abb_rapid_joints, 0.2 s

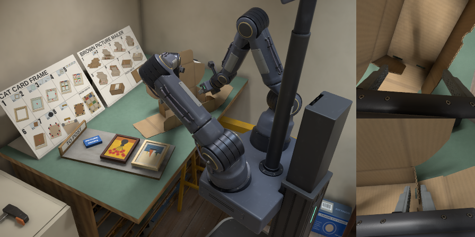R joints -48 41 -56 130 -5 -19 22, 490 -225 950, 68 -13 -72, -19 -98 0, 20. L joints -8 54 33 80 -46 71 -28, 499 -12 966, -1 0 -100, -99 -12 1, 110. Torso joints 539. Base. Camera -393 897 1803, 56 -59 -58, -73 -68 0
T_ROB_R: MoveAbsJ [-48.5,40.9,-56.1,129.7,-5.4,-18.8,22.0], vmax, fine, tool0;
T_ROB_R: g_MoveTo 19.8;
T_ROB_L: MoveAbsJ [-8.4,54.2,32.8,80.0,-45.7,71.3,-28.2], vmax, fine, tool0;
T_ROB_L: g_MoveTo 109.7;
Set_torso [539.2];
Set_base [0.0,0.0,0.0];

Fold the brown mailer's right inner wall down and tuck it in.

T_ROB_R: MoveAbsJ [-49.2,30.6,-54.8,122.1,-9.2,7.5,19.6], vmax, fine, tool0;
T_ROB_R: g_MoveTo 0.0;
T_ROB_L: MoveAbsJ [-8.2,54.8,32.4,80.6,-46.2,69.9,-27.9], vmax, fine, tool0;
T_ROB_L: g_MoveTo 109.8;
Set_torso [538.4];
